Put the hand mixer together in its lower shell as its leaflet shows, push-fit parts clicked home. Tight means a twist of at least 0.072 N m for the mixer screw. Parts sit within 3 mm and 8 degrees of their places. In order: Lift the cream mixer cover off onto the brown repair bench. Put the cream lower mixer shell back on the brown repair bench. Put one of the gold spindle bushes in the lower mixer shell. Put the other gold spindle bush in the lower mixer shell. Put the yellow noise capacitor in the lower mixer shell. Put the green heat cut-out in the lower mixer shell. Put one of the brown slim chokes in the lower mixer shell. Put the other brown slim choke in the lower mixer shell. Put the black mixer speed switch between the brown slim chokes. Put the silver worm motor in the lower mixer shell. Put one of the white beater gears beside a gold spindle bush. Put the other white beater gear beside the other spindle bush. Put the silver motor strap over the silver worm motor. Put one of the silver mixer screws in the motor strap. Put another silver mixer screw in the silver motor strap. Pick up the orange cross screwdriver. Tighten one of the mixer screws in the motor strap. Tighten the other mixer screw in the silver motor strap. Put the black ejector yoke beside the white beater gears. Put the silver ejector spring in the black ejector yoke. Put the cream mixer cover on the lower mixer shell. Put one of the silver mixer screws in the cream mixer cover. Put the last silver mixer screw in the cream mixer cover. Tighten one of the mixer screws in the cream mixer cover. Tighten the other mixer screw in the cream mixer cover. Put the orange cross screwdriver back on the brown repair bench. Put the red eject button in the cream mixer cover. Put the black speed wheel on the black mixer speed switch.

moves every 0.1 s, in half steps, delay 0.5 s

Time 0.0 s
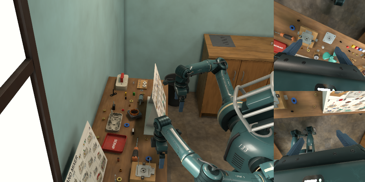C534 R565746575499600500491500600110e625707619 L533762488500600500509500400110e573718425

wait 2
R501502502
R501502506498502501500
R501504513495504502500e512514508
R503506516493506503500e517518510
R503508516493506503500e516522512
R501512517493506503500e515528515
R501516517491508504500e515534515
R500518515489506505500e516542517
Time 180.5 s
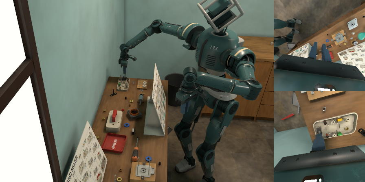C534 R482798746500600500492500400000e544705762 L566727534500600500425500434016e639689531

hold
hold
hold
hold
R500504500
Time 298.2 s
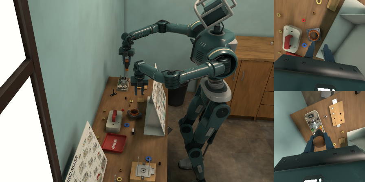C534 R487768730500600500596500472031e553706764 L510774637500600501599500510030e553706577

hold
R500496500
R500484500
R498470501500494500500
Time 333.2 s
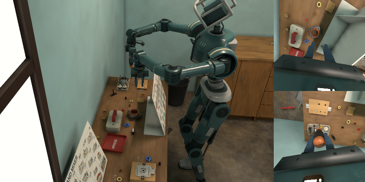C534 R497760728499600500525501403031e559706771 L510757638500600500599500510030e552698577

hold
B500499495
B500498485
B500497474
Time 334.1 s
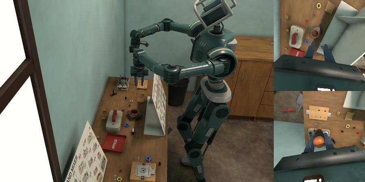C534 R503762730500600500523500403031e563706775 L509757640500600500600500508030e551698579

B501491429
B501491425
B501491423
B501491423
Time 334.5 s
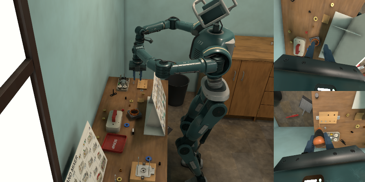C534 R513762749500600500509500400031e579706786 L506757659500600500600500495030e539698593

B500491424
B500491426
B501492430
B501493436
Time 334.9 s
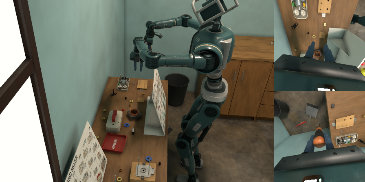C534 R534762777500600500487500401031e606706798 L508757691500600500596500473030e526698619

B500493443
B500494450
B501495458
B501496468
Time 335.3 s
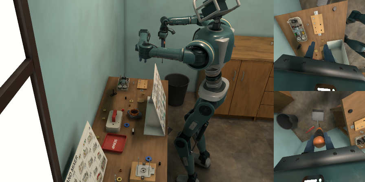C534 R564762801500600500464500407031e639706805 L518757723500600499587500451030e518698649

B500498478
B500499489
hold
hold
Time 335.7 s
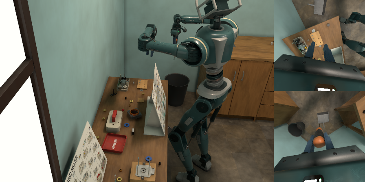C534 R590762814500600500448500415031e664706804 L531757746500600499577500436030e517698673

hold
hold
hold
L490492493500498500500
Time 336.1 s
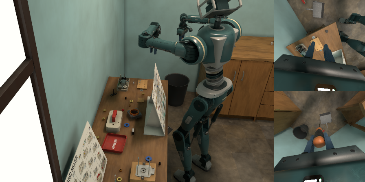C534 R601762818500600500442500419031e674706803 L537757754500600500572500431030e518698682

L480484485500496500500
L464488472500492500500
L447498460500488500497
L428508446500482500500
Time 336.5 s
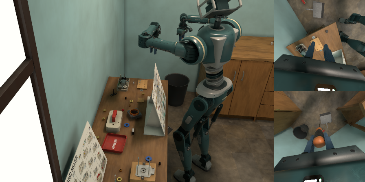C534 R600762818500600500442500419031e674706803 L537757754500600500572500431030e518698682

L417518436500476500496
L410526430500472500500
L408528431500470500496
L408532431500468500500
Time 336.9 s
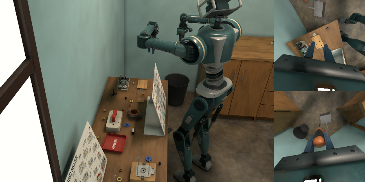C534 R600762818500600500442500419031e674706803 L531755750500600500575500434030e516696678

L410536430500464500500
L411538432500464500500
L411540432500464500500
L412542434498464501500
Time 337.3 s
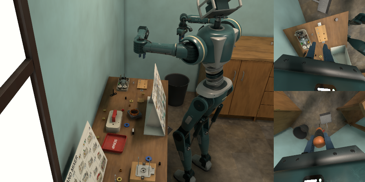C534 R600762818500600500442500419031e674706803 L512759735500600500586500450022e511698663

L413546436498466501500e502510471
L415552437500468500500e502510479
L421560439500468500500e502520490
L430570446501472502500
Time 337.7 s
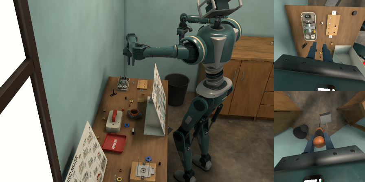C534 R600762818500600500442500419031e674706803 L492767720500600500597500475021e509702649

L445576459501478502500
L465572474500484500500
L481564487500488500500
L492546497501492502500
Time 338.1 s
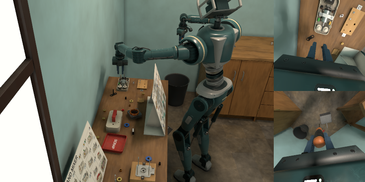C534 R600762818500600500442500419031e674707803 L473778705501600500600499501021e509705642

L498526501
L500512500
L500506500500498500500
L500504500
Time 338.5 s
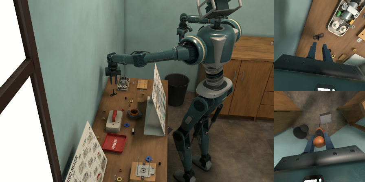C534 R600762818500600500442500419031e674707803 L463794696501600500599499517021e510712644

hold
hold
hold
hold
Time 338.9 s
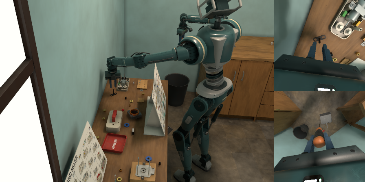C534 R600762818500600500442500419031e674707803 L462799696500600500598500519021e511716647

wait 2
L500514500
L502526499
L503532501
L500532500
L500528500
L500522500
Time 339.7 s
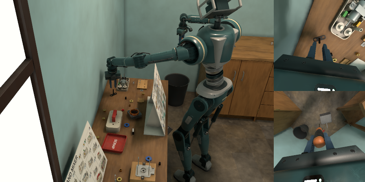C534 R600762818500600500442500419031e674707803 L462800696500600500598500520021e511716647

L500514500
L500510500500500500479
hold
hold
